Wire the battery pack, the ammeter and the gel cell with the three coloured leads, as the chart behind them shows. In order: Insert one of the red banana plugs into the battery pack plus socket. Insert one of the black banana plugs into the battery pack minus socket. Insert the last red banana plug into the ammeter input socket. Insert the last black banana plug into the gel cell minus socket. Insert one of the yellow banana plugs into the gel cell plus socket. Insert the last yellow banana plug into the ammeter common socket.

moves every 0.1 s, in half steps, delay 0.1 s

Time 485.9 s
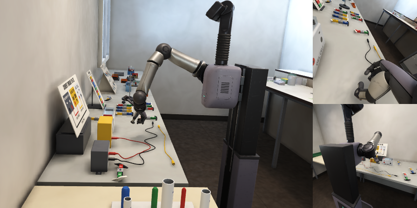C512 R480621650461592508563521575013t514522591i514558591m505537562r492534556e513516657

R550494624510550492500e508490564
R550494624512550491500e508494565
R550496624511550489500e510500569
R550496624511552489500
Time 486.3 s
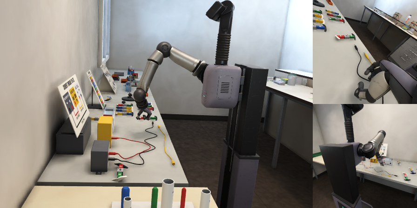C512 R488620670469593522582514556013t514522591i514558591m505537562r492534556e514515667

R550504622509552490500
R549512620511552489500
R547532615511550489500
R543548606512550491500
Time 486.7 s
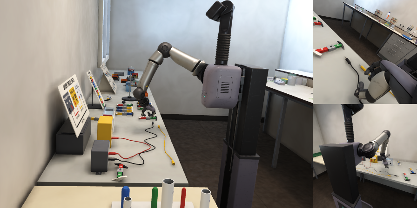C512 R496621690483593534595506531013t514522591i514558591m505537562r492534556e515516679

R537556589510544492500
R527552569509536495500
R519536544505522496500
hold
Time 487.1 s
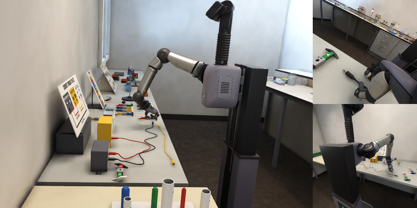C512 R502629706497591541600501507013t514522591i514558591m505537562r492534556e515525687

hold
hold
hold
hold
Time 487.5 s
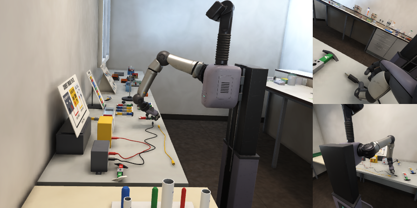C512 R503631709500591542600500502013t514522591i514558591m505537562r492534556e515528689

hold
R499500498
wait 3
R501498497
hold
hold
R504510511500502500500
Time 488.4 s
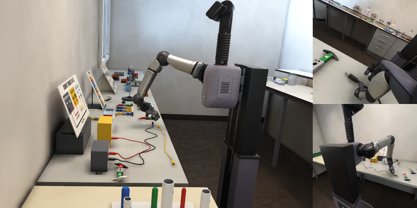C512 R503631709499591542600500502013t514522591i514558591m505537562r492534556e515528689

R507524523
R508536527500504500500
R507540523
R503536514
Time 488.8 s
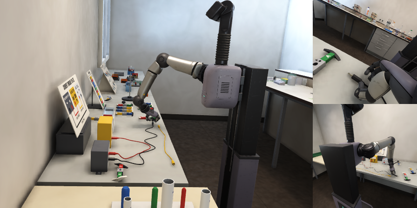C512 R504635712500591542600499501013t514522591i514558591m505537562r492534556e515531690

R502530506
R503520501
hold
hold
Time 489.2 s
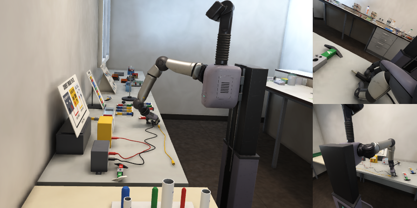C512 R504640713500591542600500500013t514522591i514558591m505537562r492534556e514536690

R502500499i500499500
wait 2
Rt500505500i501496500
hold
Ri501496500
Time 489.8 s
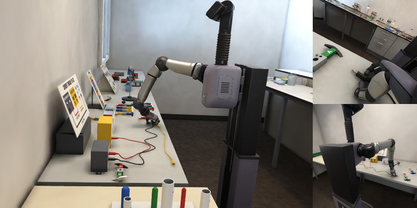C512 R504640713500591542600500500010t515523590i515555591m505537562r492534556e514536690

Ri500496500
Ri500496500
Rt499498500i500496500
Rt499496500i500496500
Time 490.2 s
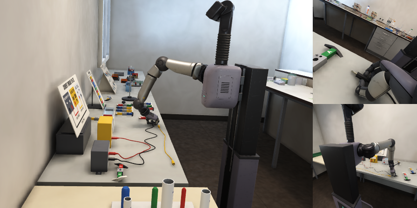C512 R504640713500591542600500500004t515527590i515551591m505537562r492534556e514537690

Ri500496500
Ri501495500
Ri501495500
Ri501495500
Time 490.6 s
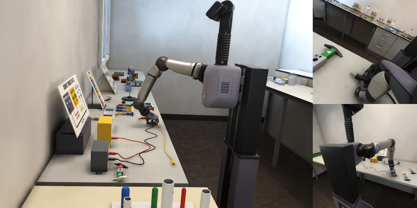C512 R504640713500591542600500500005t515523590i516546592m505537562r492534556e514537690

Rt500506498i500496497m500500499r500500499
Rt501513495i502491493m500500497r500500497
Rt502516493i503489491
Rt501509496i502492495m500500497
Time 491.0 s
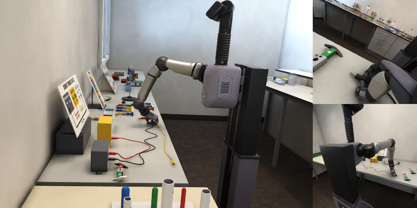C512 R504640713500591542600500500003t515525590i516545591m505537561r492534554e514537690

Rt500506498i501495497m500500497r500500498
Rr500500498
Rm500500497r500500498
Rt500505497r500500498
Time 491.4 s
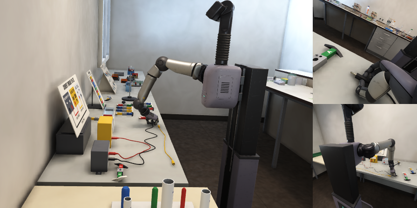C512 R504640713500591542600500500002t515526590i516546591m506537557r492534551e514537690

hold
Ri501493496m500500498r500500498
hold
hold
Rm500501498r500501499
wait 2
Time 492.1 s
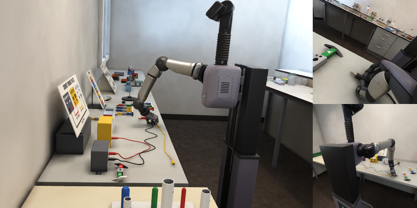C512 R504640713500591542600500500003t515526590i516546591m506537553r492534548e514537690

Rr500498503
hold
Rr500498503
Rr500498503
Rr500498503
Rr500498502
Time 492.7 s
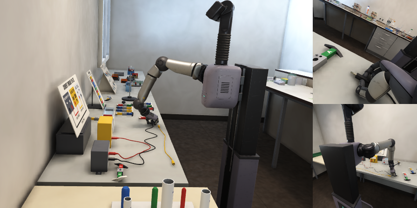C512 R504640713500591542600500500003t515526590i516546591m506538553r492532552e514537690

hold
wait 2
R499478498501496502500
R496452495499490503500
R488420492497480503500e515422494
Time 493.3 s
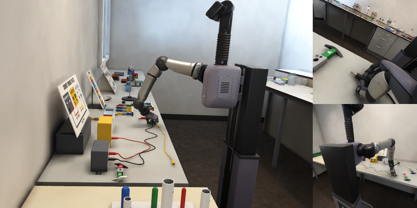C512 R504639713500591542600500501003t515526590i516546591m506538553r492530554e514536690

R482400486495472504500
R465410477492458507500
R451432468490446508500
R441460463489436511500
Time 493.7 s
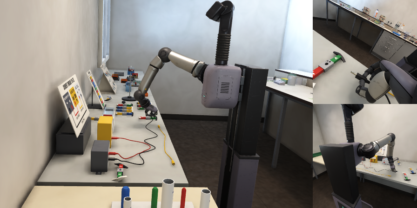C512 R500625711490592538598503518003t515526590i516546591m506538553r492530554e517523689

R433480460489432511500
R430492458487430511500
R428496457487430511500
R429498457487430511500
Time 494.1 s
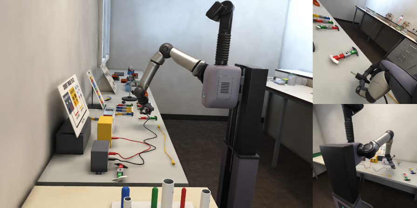C512 R488622705473593525585511552003t515526590i516546591m506538553r492530554e518517686

R428496457487430511500
R428498459487430511500e499488487
R428498459487430511500e501490491
R428498459485430512500e500494496
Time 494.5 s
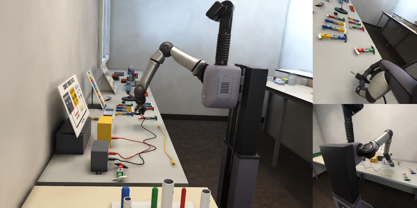C512 R476622698461592506559520578003t515526590i516546591m506538553r492530554e518515683

R428502459485430512500
R429516466487432511500
R434532474489436511500
R444544483491444510500
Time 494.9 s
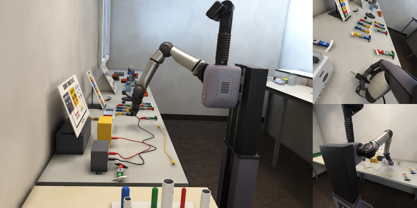C512 R465623691458589483524529593003t515526590i516546591m506538553r492530554e517515683

R456546491490456508500
R473534496493472505500
hold
hold
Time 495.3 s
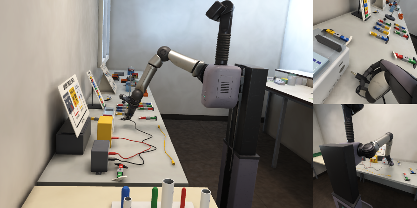C512 R458630689460586470502534594003t515526590i516546591m506538553r492530554e515521684

hold
hold
hold
R490498497
R481500495
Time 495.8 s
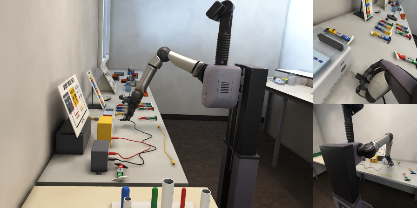C512 R457631689460586469500534594003t515526590i516546591m506538553r492530554e515522685

R474500493
R476498494
R479498495
R483498496
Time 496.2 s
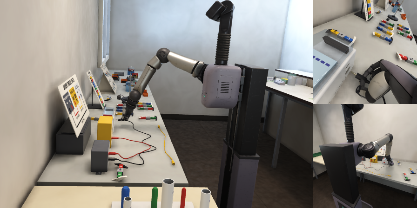C512 R454631689460586469500534594003t515526590i516546591m506538553r492530554e514524684

R489498498
hold
hold
hold
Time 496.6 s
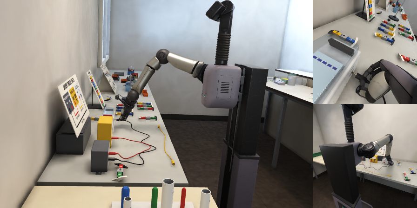C512 R452631688460586469500534594003t515526590i516546591m506538553r492530554e514525684

hold
R497498499500502500500t500504499i500497499m500499509r500504502
R493496498500504500500t500508498i501494497m500499507r500503500
R489496498500508500500t501511496i502491495m500500503r500501499
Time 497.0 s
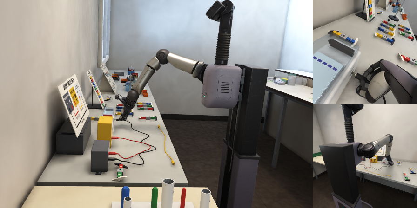C512 R451631688460586469501534594002t514526590i515546592m506537556r492532554e514525684

R486496497501510502500t502512495i502489493m500500497r500500497
R485498495501512502500t503513494i503488492m500500497
R485500495500514500500t504515492i503486490m500500497r500500497
R485498495500512500500t504517491i503485490
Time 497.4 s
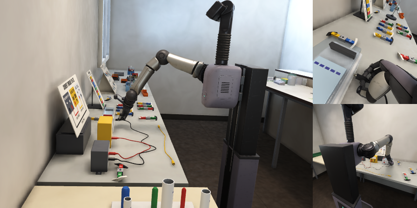C512 R450631688458586471506534594002t513527590i516546591m506537556r492533552e513527684

R483498496500512500500t505519490i504484489m500500498r500500498
R483498496500510500500t505521488i504482487m500501498r500501498
R483498496
hold
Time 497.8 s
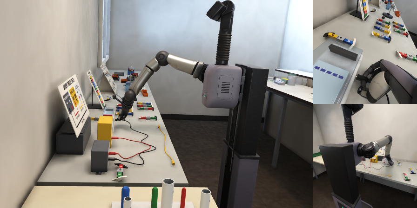C512 R449631688457586474512534593001t511528590i516546591m506537553r492533549e512528683

R485496495501502502500t507519488r500501499
hold
hold
hold
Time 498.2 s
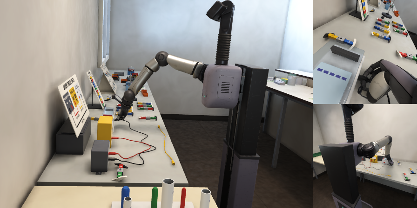C512 R448631688456586475513534593001t511529590i516546591m506538553r492534548e512529683

R497498497t506515492i503486491r500501499
R502498499t502505498i501495498r500501500
R504498499t500499500i500501500r500499500
R504494500t500498500i500502500r500499501
R516484502t500497500i500503500
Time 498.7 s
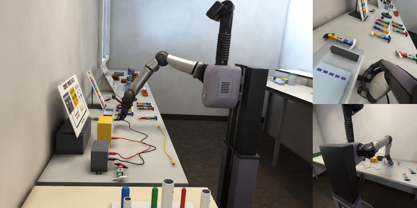C512 R448630688456586475513534593002t511527590i516547591m506538553r492535548e512528683

R530470506t500496500i500503499
R545456506t501493500i499509500m500499504r500500503
R550450506t502497500m500500505r500500504
R538462504t503499500i499505500m500500505r500500505
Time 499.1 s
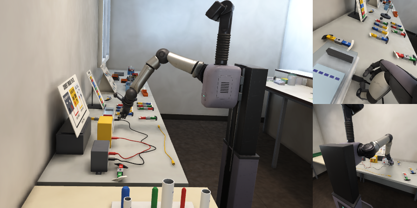C512 R451627689456586475513534593009t511523590i516551591m506538554r492534549e514523684

R524478501m500500505r500500504
R511490500m500499504r500500503
Rm500499504
hold
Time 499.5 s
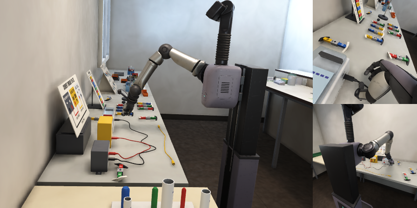C512 R456623690456586475513534593013t514522590i515557591m506537560r492534554e517518685

hold
hold
R526496496503520497500
R556494495508540493500e498482473
R586490495513560489500e498476462
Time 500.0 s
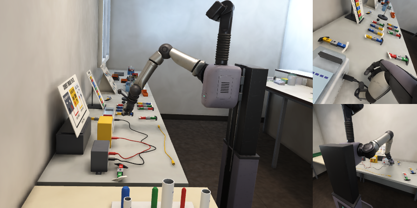C512 R457622690456586476515534593012t514522590i515557591m506536562r492534555e517517685

R605490494516572485500e498476462
R614488494518580485500e498482467
R618490495517584483500e499488475
R619490497519586482500
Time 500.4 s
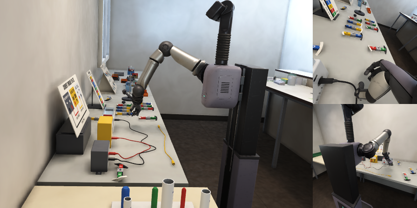C512 R471621690457590498548525584012t514522590i515557591m506536562r492534555e517513679

R618490495519586482500
R620494494519586482500
R620504494517584483500
R616526496515576483500
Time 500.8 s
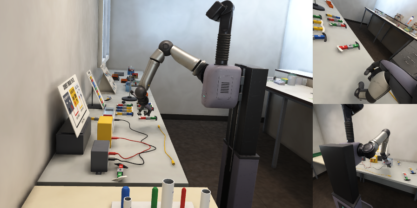C512 R490620691470592524583513554012t514522590i515557591m506536562r492534555e516513677

R611548498514566486500
R594558498513552489500
R575556499510540492500
R549538498
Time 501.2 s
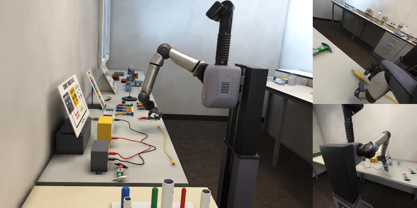C512 R508626691490591539598502520012t514522590i515557591m506536562r492534555e514519678

R527520498
hold
R506502498499502498500
hold
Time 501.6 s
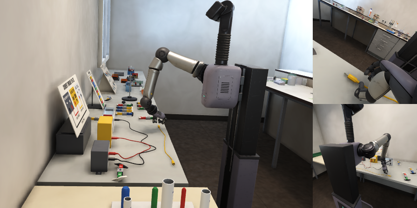C512 R514631691496591542600500510012t514522590i515557591m506536562r492534555e513523679

hold
R501510513
R501524525501498502500
R503536531
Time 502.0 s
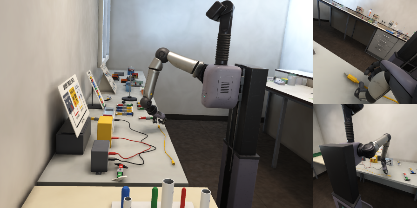C512 R514631691497591542600499509012t514522590i515557591m506536562r492534555e513523679

R502542527
R502540516500498500500
R501532508
R501520502
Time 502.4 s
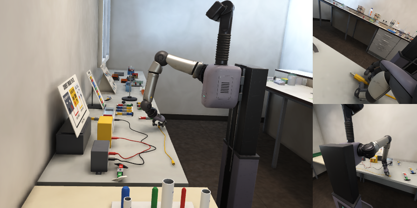C512 R514638696496591542600500510012t514522590i515557591m506536562r492534555e512529681

hold
hold
hold
Rt500504501i500497501
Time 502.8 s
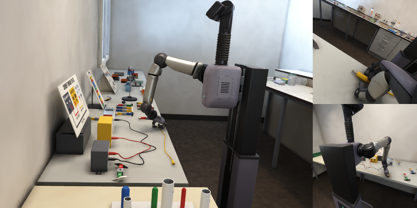C512 R514640696496591542599500510012t514522590i515557591m506536562r492534555e511531681

Ri500496501
Ri500496500
Rt500503500i501495500
Ri501495500
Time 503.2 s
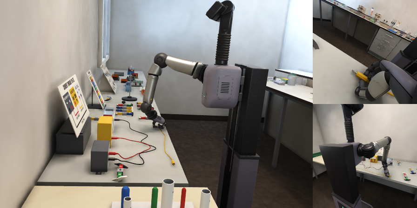C512 R514640696496591542599500510007t515525591i515553592m506536562r492534555e511531681

Rt500502500i501495500
Rt499502500i500495500
Rt500501499i500498499
Rt500508496i501492495m500500498r500500498
Rt501514492i503487491m500500497
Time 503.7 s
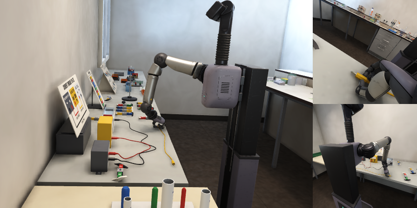C512 R514640696496591542599500510003t515526591i515548592m506536562r492534555e511531681

Rt501511494i502490493r500500497
Rt500507497i501493497m500500497
Rm500500497r500500498
Rt501507498r500500498
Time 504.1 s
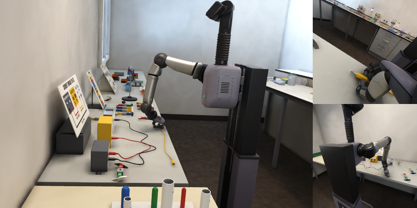C512 R514640696496591542599500510001t515528589i518547590m506536559r492534552e511531681

Rm500500497r500500498
hold
Rt501507497m500500497r500500498
hold
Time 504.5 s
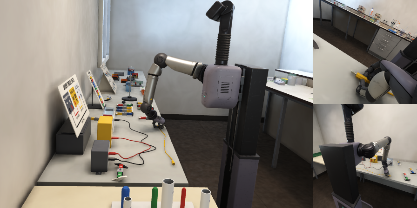C512 R514640696496591542599500510002t515528590i515547591m506537556r492534550e511531681

hold
Rm500501499r500501499
hold
hold
Rm500501499r500498503
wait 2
Rr500498503
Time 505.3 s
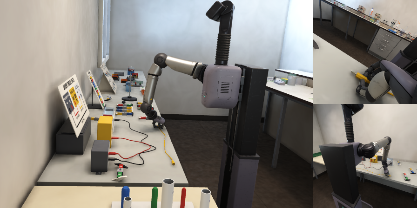C512 R514640696496591542599500510002t515528590i515547591m506538553r492533550e511531681

Rr500498502
Rr500498502
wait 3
R499478496500496500500e502476489
R496454495499492503500e508458493
R487422490497484503500e519428493
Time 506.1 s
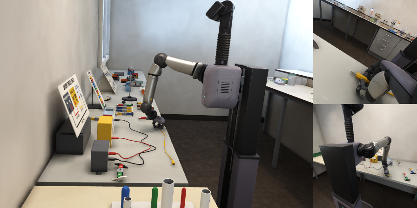C512 R514640696496591542599500511002t515528590i515547591m506538553r492530553e511531680

R481404484495476504500e529408493
R464406473493462505500
R444422462490450508500
R427450451488440509500
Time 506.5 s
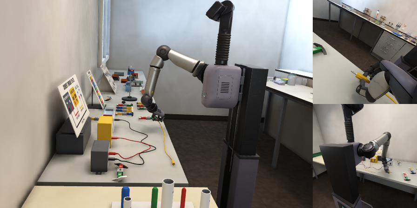C512 R511627694489592538597502522002t515528590i515547591m506538553r492530553e515518679

R419474446487436511500
R414488443487432511500
R413496442487432511500
R411496442487432511500
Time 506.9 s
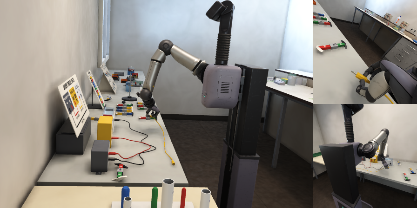C512 R498621686473593526584510553002t515528590i515547591m506538553r492530553e516512674

R411498442487432511500
R411498442485432512500
R411498442485430512500
R411498442485430512500e496502484
